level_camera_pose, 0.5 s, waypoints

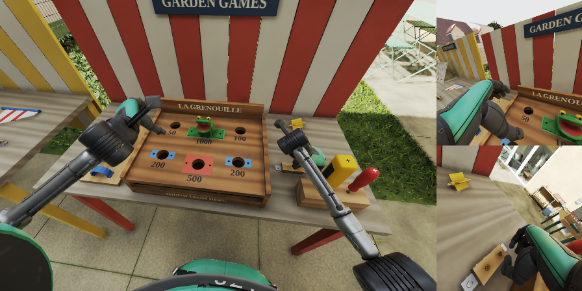R 311 532 348, 7 100 0, 97 -7 25, 7, tips 17 31 107, 18 63 108, 6 43 74, -10 40 66, -22 39 60. L -195 323 382, 24 78 57, 59 35 -73, 84, tips 15 3 124, 21 -96 125, 4 -96 125, -12 -97 122, -28 -97 106. Base. Head 8 45. Camera 1334, -1 76 65, 100 1 0
R578633337507600500597493525007t500500500i500500500m500500500r500500500l500500500 L451581345524578557559535427084t500500500i500500500m500500500r500500500l500500500 B500500500 E500500

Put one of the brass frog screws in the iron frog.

R577640339507600500597493525007 L451581345524578557559535427083t500501500i500499500 E500499
